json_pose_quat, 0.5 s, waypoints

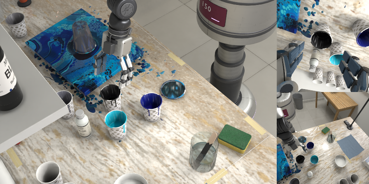R 661 47 169, 34 10 -94, -27 96 1, 96. Camera 1056 825 1133, -34 -54 -77, -80 60 -6
{"arm": {"position": [0.661, 0.047, 0.169], "rotation": [0.177, -0.133, 0.975, 0.029], "gripper": 0.096}}

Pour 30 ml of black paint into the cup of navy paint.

{"arm": {"position": [0.664, 0.039, 0.164], "rotation": [0.181, -0.134, 0.974, 0.023]}}
